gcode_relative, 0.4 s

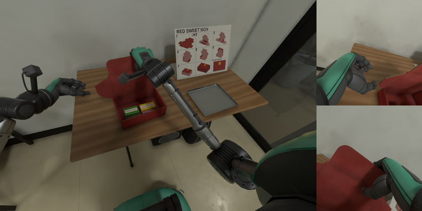R 626 -111 931, 60 5 -80, 79 8 60, 36, tips 15 20 125, 21 72 126, 4 70 126, -12 73 122, -27 77 109. L 601 114 873, 26 -76 -59, -94 -34 2, 36, tips 15 -21 124, 21 -72 125, 4 -72 125, -12 -73 122, -28 -75 109. Base. Head -20 41. Camera 153 -28 1245, 58 -25 -77, -33 -94 6

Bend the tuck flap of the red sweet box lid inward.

T1 G91 G1 X-8.3 Y-1.0 Z-3.8 A1.3 B-12.2 C-0.1 S24.2
T1 M100 (thumb) 0.1 3.1 -0.4
T1 M100 (index) 0.0 -0.6 0.0
T1 M100 (middle) 0.0 -7.5 0.1
T1 M100 (ring) 0.0 -6.2 0.0
T1 M100 (little) 0.0 1.8 0.0
T2 G91 G1 X0.0 Y0.0 Z0.0 A0.0 B0.0 C0.0 S35.8
